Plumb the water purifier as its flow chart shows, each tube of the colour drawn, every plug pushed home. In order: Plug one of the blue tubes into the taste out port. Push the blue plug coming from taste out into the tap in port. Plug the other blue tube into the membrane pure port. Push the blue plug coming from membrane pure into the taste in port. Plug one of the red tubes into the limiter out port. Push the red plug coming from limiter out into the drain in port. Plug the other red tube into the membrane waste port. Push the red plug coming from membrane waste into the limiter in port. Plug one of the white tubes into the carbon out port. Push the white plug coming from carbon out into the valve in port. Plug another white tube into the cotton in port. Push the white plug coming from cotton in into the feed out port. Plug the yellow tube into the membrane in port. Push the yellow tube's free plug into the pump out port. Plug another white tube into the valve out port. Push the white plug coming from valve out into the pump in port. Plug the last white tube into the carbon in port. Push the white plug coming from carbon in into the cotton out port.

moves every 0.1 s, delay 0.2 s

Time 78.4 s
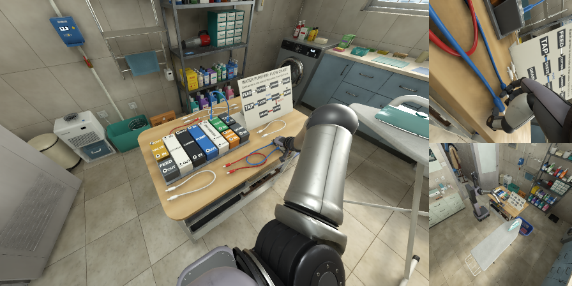C548 R589651378531593520454496589014t514521590i514558592m505536562r492534555e565551312 E472548

Rt500505500i500495500
Ri500495500
Ri501495500
Ri501495500
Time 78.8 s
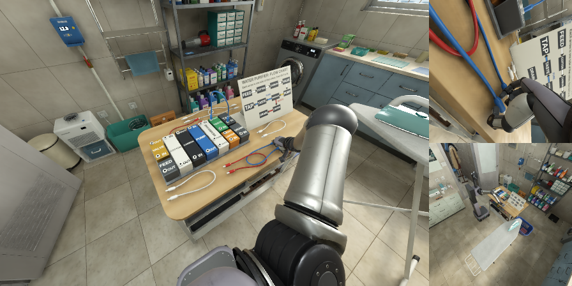C548 R589652378530593520454496589009t514524590i514555592m505536562r492534555e565551312 E472548

Rt500502500i500495500
Rt500499500i500499499
Rt500501499i500498498
Rt501504498i501496497m500500498r500500498
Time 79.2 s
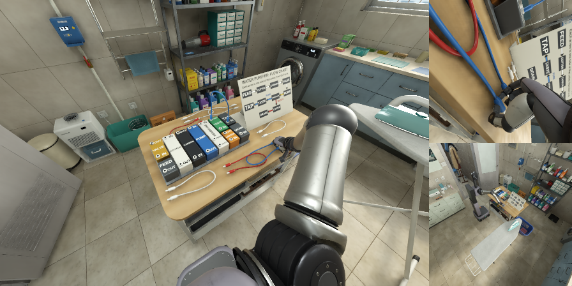C548 R589651378530593520454496589005t514526590i515550592m505536562r492534555e565551312 E472548

Rt501506497i501494497m500500497
Rt501505498i501495498r500500497
Rt501506498i501494498m500500497
Rr500500498
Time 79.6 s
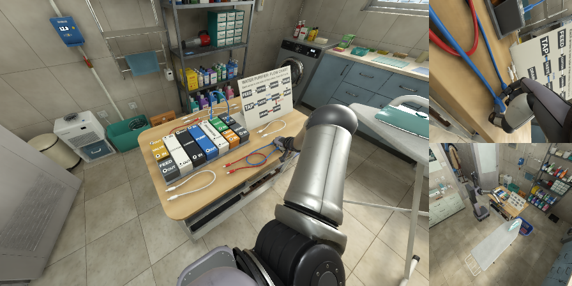C548 R589651378530593520454496589004t514526590i515549591m505536560r492534554e565551312 E472548

Rm500500497r500500498
Ri501494497r500500498
hold
R499498499t501508496i502492496m500500498r500501498
R500495499t501514494i502487493m500501498
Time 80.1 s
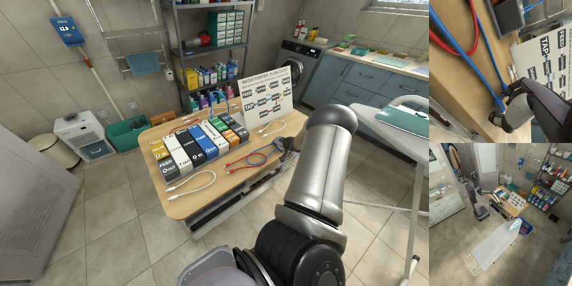C548 R589651378530593520454496589003t515526590i515548591m505536556r492534550e565551312 E472548

R499489499t502517491i503484490
R498481499499500502500m500501499r500501499
R497472500498501505500t503517491i502483489m500501499r500501499
R496465500495501510500r500501499
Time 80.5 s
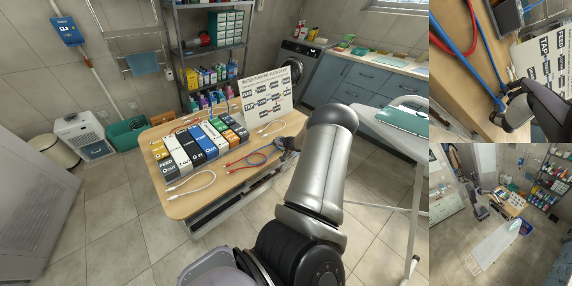C548 R589650378530593520454496589002t514527590i517548592m505537554r492535549e565550311 E472548

R494460500493501515500r500501499
R493458499490501518500
R492458499489501520500
R492458499488502521500
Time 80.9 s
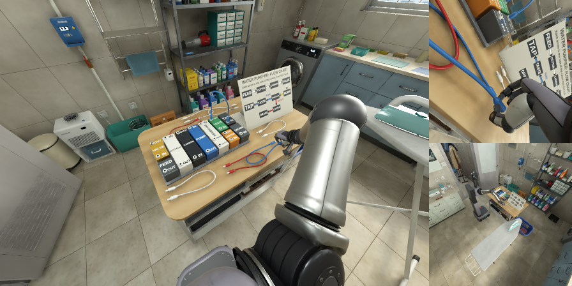C548 R587640378521596516455495589003t514527590i515547592m505538553r492536547e562544310 E472548

R491458499489502522500
R491458499489502522500
R491458499489502522500
R492458499489502522500
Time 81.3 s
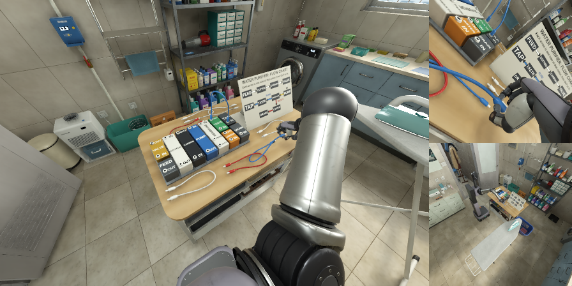C548 R584626378498600503458497590003t514527590i515547592m505538553r492536547e557541311 E472548

R492459499489501522500
R491458499490501522500e517508496
R490457499490501522500e518508494
R488453499491502522500
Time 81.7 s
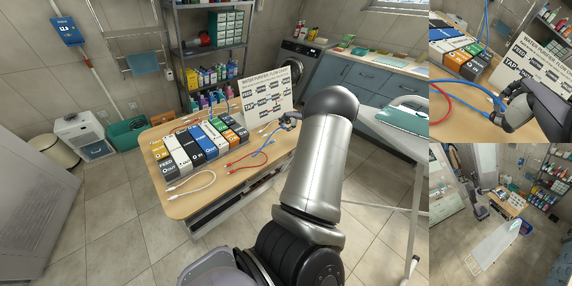C548 R581611377472596490460498592003t514527590i515547592m505538553r492536547e559542311 E472548

R486448499491502521500
R483443498491502521500
R480439498491502521500
R478437497492502521500
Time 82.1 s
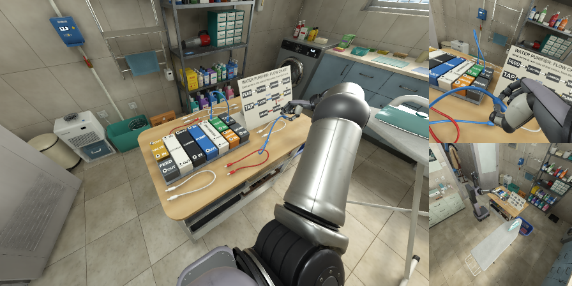C548 R576596377449584481462498593003t514527590i515547592m505538553r492536547e564544309 E472548

R478436497492501521500
R478436497492501521500
R478436497492501521500
R478436497492502521500
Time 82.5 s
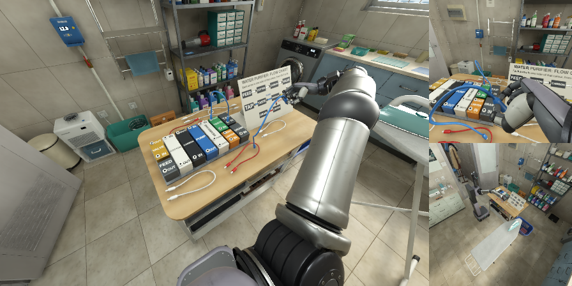C548 R569574376430567474465499594003t514527590i515547592m505538553r492536547e565542307 E472548

R477437497492502521500
R474440497492502520500
R469447498493502518500
R459460499495502514500e484469486
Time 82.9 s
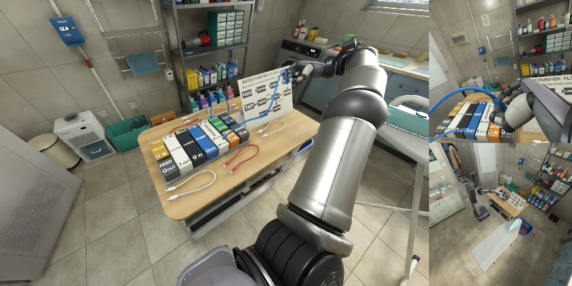C548 R561552376416545470467499594003t514527590i515547592m505538553r492536547e565540306 E472548

R453474500497503509500
R462486499499502505500
R479494499
hold
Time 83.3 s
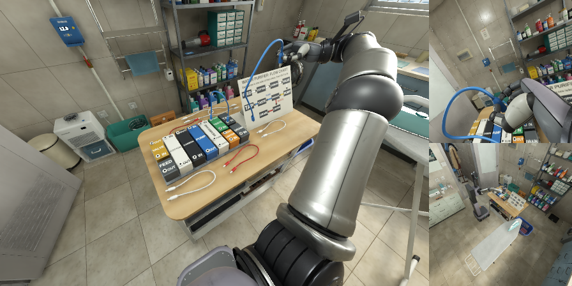C548 R549536376409527470469500595003t514527590i515547592m505538553r492536547e560531302 E472548

R500500500
hold
hold
hold
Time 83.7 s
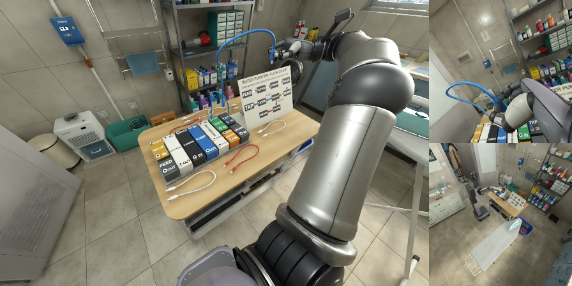C548 R544535376408526471470500595003t514527590i515547592m505538553r492536547e558527300 E472548

hold
hold
hold
hold
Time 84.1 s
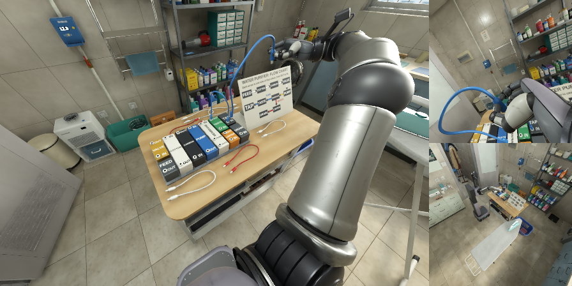C548 R544535376408526471470500595003t514527590i515547592m505538553r492536547e558527300 E472548

hold
hold
hold
hold
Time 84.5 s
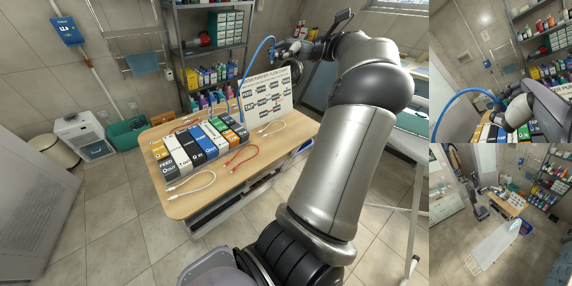C548 R544535376408526471470500595003t514527590i515547592m505538553r492536547e558527300 E472548

hold
hold
hold
Rt503517491i504483487
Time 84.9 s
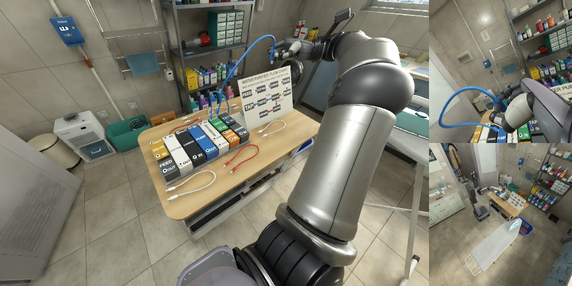C548 R544535376408526471470500595003t514527590i515547592m505538553r492536547e558527300 E472548

hold
hold
hold
hold
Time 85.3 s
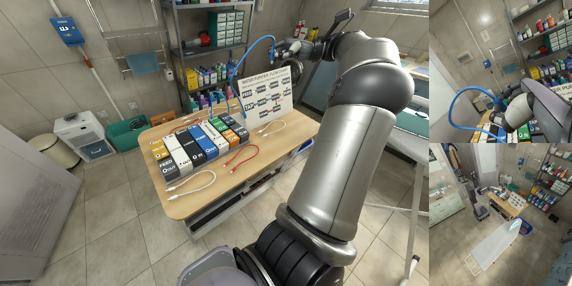C548 R544535376408526471470500595003t514527590i515547592m505538553r492536547e558527300 E472548

hold
hold
hold
hold
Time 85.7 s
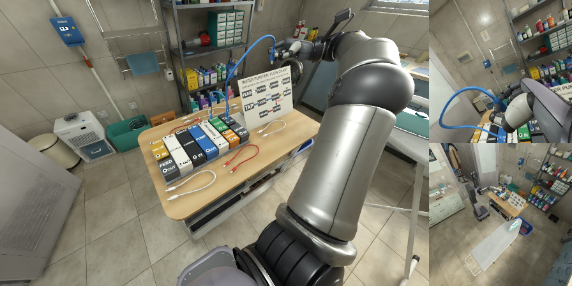C548 R544535376408526471470500595003t514527590i515547592m505538553r492536547e558527300 E472548

hold
hold
hold
hold
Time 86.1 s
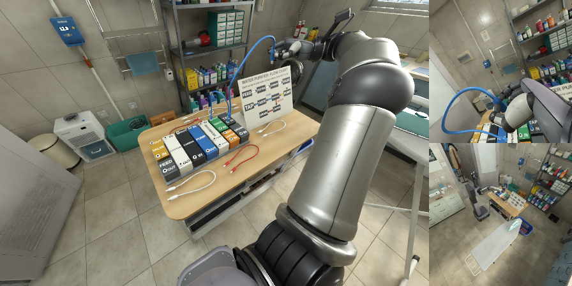C548 R544535376408526471470500595003t514527590i515547592m505538553r492536547e558527300 E472548

hold
hold
hold
hold
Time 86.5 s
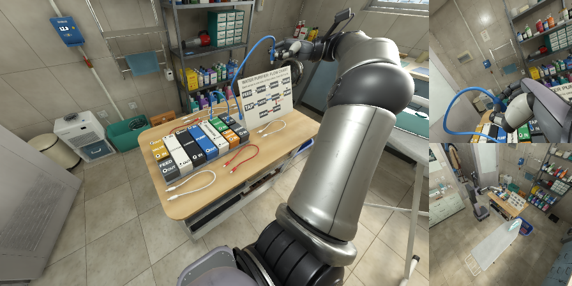C548 R544535376408526471470500595003t514527590i515547592m505538553r492536547e558527300 E472548

hold
hold
hold
hold
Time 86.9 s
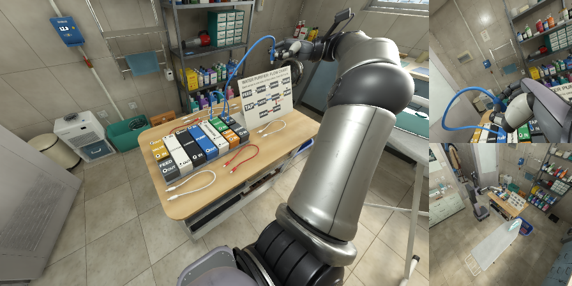C548 R544535376408526471470500595003t514527590i515547592m505538553r492536547e558527300 E472548

hold
hold
hold
hold
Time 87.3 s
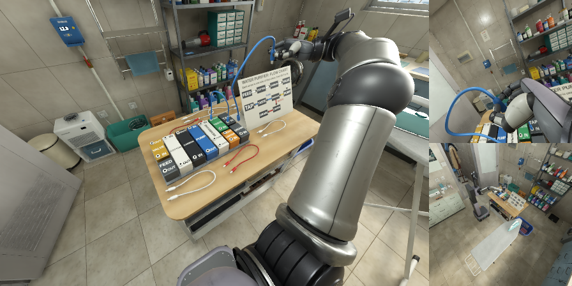C548 R544535376408526471470500595003t514527590i515547592m505538553r492536547e558527300 E472548

hold
hold
hold
hold
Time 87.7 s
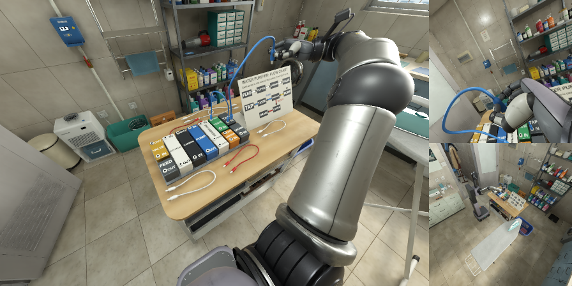C548 R544535376408526471470500595003t514527590i515547592m505538553r492536547e558527300 E472548

hold
hold
R497499499500502502500
R495499499499505504500
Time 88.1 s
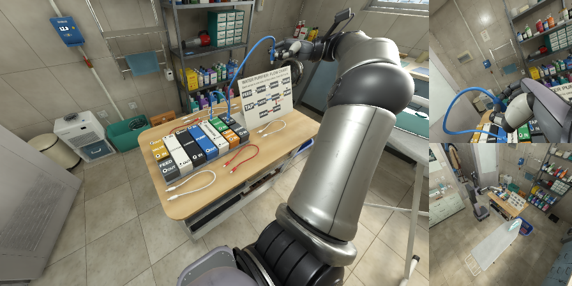C548 R544535376408526471470500595003t514527590i515547592m505538553r492536547e558527300 E472548

R490499498498509507500
R485499498498513509500e486478482
R478500498498516510500e476474480
R472500499499519510500e465473480
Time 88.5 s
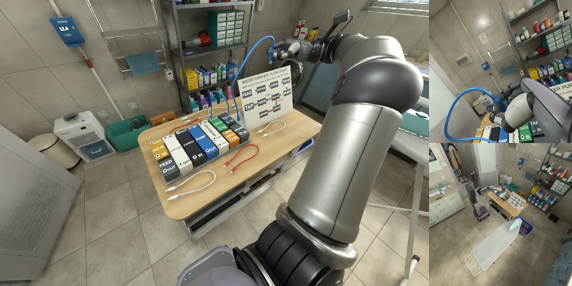C548 R542535376406522475474500597003t514527590i515547592m505538553r492536547e557524298 E472548

R463500500499521507500e451473480
R454500501500522505500e439477480
R446500502500523502500e435481477
R442500503500523501500e436486473
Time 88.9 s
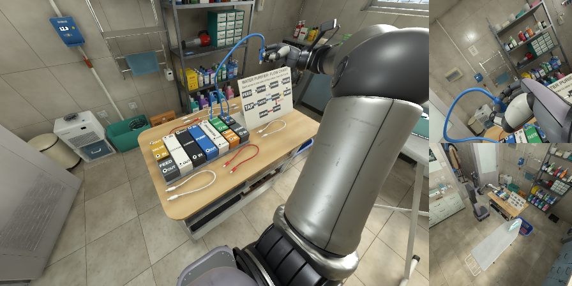C548 R534535377401510495495499600003t514527590i515547592m505538553r492536547e546515291 E472548

R441500503500523501500e439491470
R442501502500523501500e441496469
R447508502500521501500e450501473
R455518501500518501500
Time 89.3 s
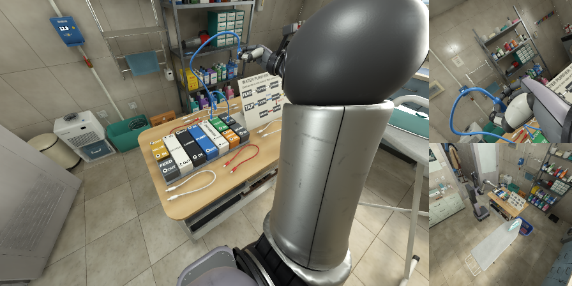C548 R515535379403508522522499598003t514527590i515547592m505538553r492536547e524509282 E472548

R470534501500512500500
R483548501500507500500
R492560501e481518524
R497565500e492518532
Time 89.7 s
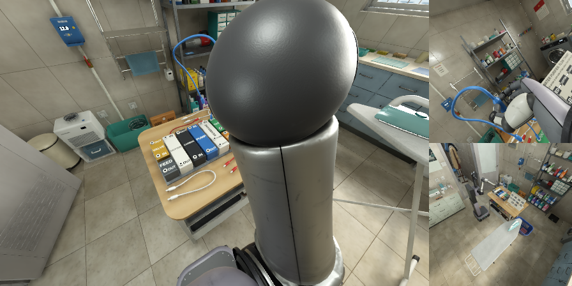C548 R500540380410507543543500590003t515527590i515547592m505538553r492536547e509511275 E472548

R499567499e501518537
R500567499e504521539
R500567499e501527541
R500566499e497533540
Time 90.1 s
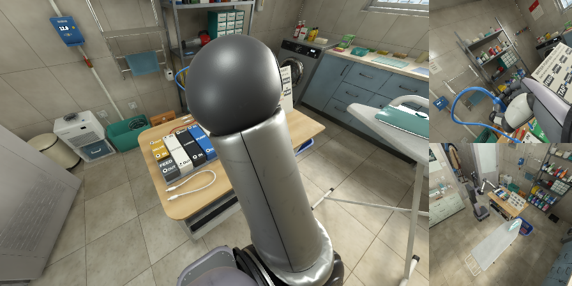C548 R498561381411507545545500589003t515527590i515547592m505538553r492536547e505517285 E472548

R499562499e497536538
R499559499e498537534
R500554499e499537530
R500550499
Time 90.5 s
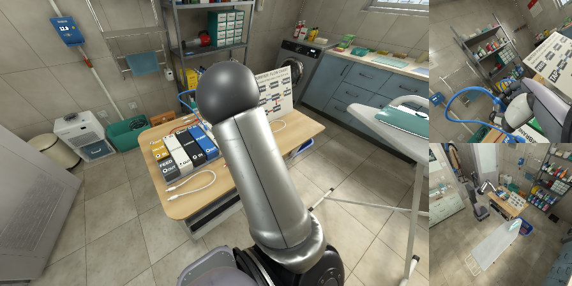C548 R498584381411507545545500589003t515527590i515547592m505538553r492536547e505527298 E472548

R500548499
R499547499
R499546498
R500543498e500536516
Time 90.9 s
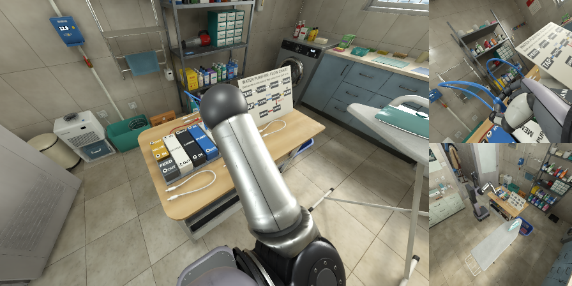C548 R498602381411507545545500589003t515527590i515547592m505538553r492536547e505539308 E472548

R500534498
R500524499
R499513499
hold
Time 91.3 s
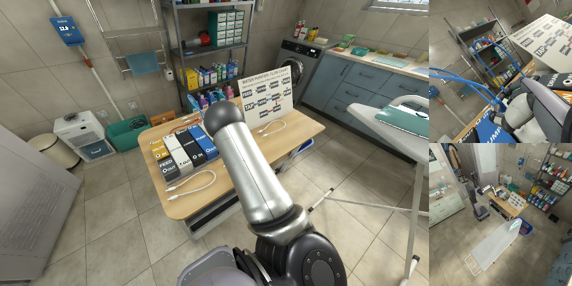C548 R498618380411507545545500589003t515527590i515547592m505538553r492536547e505552314 E472548

hold
hold
hold
hold
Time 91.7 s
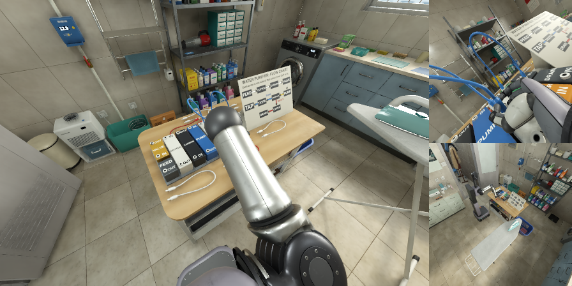C548 R498621381411507545545500589003t515527590i515547592m505538553r492536547e505555315 E472548

hold
hold
hold
hold
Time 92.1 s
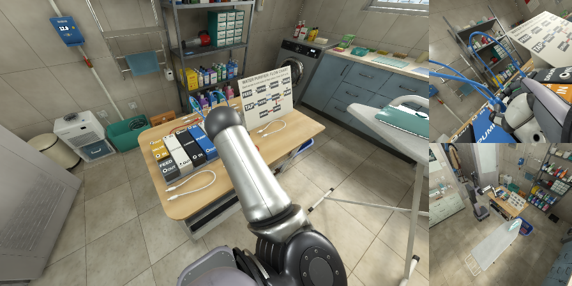C548 R498621381411507545545500589003t515527590i515547592m505538553r492536547e505555315 E472548

R500504499499500498500
R501509499499500497500
R501512499499500496500
R501511499
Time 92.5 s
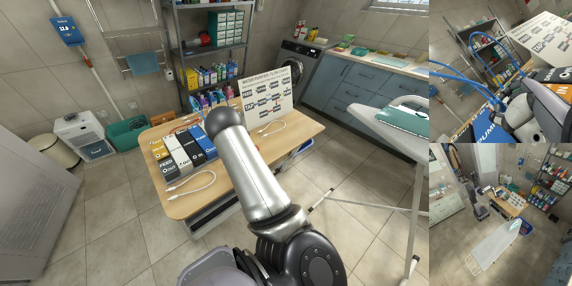C548 R498622381411507545545500589003t515527590i515547592m505538553r492536547e505555315 E472548

R500508499
R500506499
R500504499
hold
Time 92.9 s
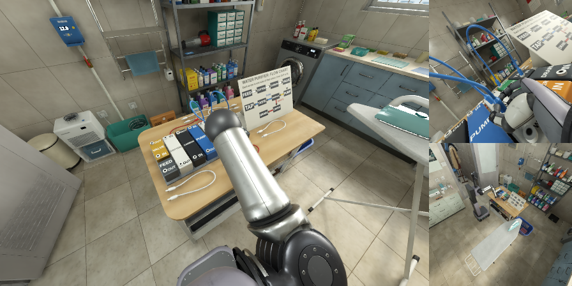C548 R498626381411511545545499589003t515527590i515547592m505538553r492536547e505558316 E472548

hold
hold
R499500499
hold
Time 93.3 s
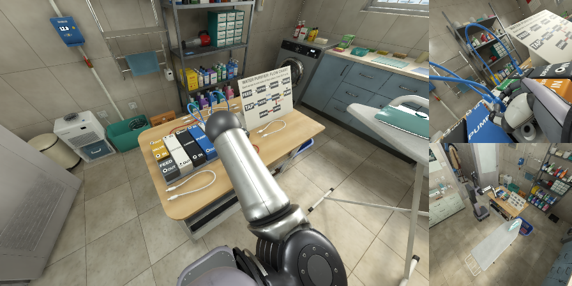C548 R499627381411511545545499589003t515527590i515547592m505538553r492536547e506559317 E472548

Rt501517492i504483487
hold
R500500499498500498500t501514494i504485489
R500500499496500492500t501512495i503487490
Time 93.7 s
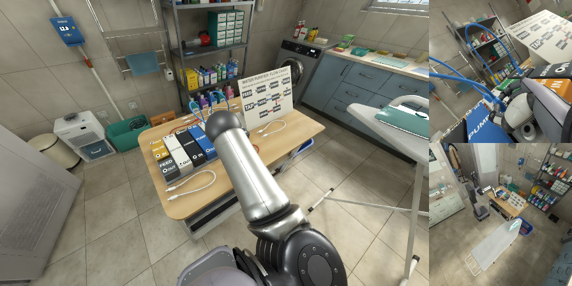C548 R498627381411511545545499589003t515527590i515547592m505538553r492536547e506559316 E472548

R501500498493500486500t501511496i503488491
R501499498491500482500t501510496i503489492
R501499498490500480500t500510497e482482485
R501499498490500480500t500509497i502489493
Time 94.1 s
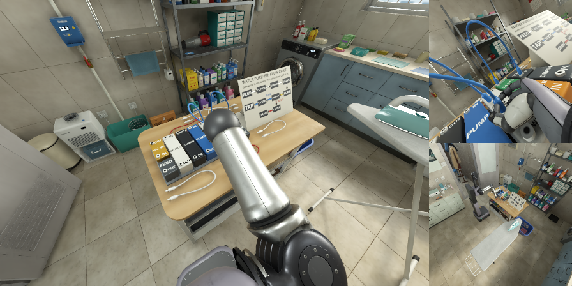C548 R499627381412519544545499589003t515527590i515547592m505538553r492536547e504556315 E472548

R501500497491500483500i502490493
R501500498494501489500
Ri499491494
Ri497492495
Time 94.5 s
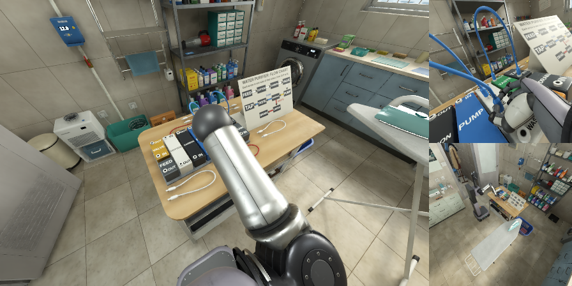C548 R499628380419543540544499590004t515526591i519547592m505538553r492536547e499550310 E472548

hold
Rt501510496
hold
hold
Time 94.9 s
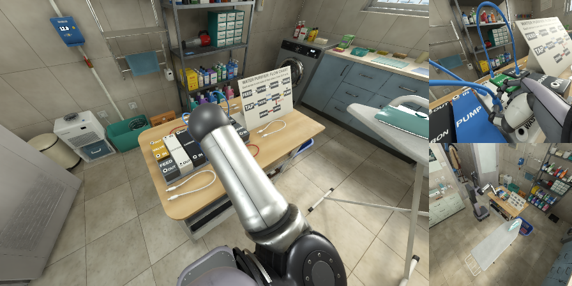C548 R499628380421547540545500589004t515526591i521546591m505538553r492536547e498549309 E472548

hold
R500501500502500500500t501512495i497491494
R500503500503500499500t502515493i498489492
R501504499504500498500
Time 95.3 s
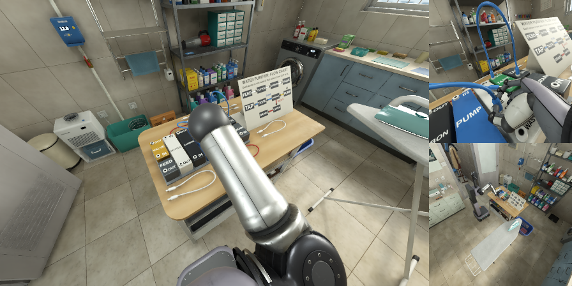C548 R499628380422547540545500589004t515526591i521546591m505538553r492536547e498549309 E472548

R501505499504500498500
R500505498503500498500
R499504498503500499500
hold
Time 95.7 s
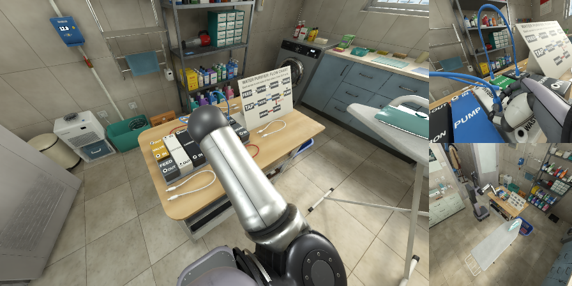C548 R500629380422547542545496589004t517527591i515548592m505538553r492536547e497550309 E472548

R499503498t500514493
hold
hold
hold
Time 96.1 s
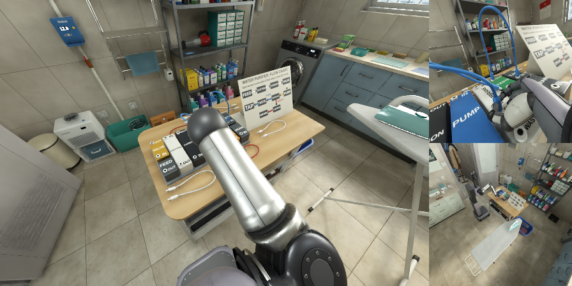C548 R500629380423547543545492589004t518527591i515548592m505538553r492536547e496552310 E472548

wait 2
R499500499
R500498499500500500500t499510495i502490494
Rt500504498i501496498
Rt500499500i500501500
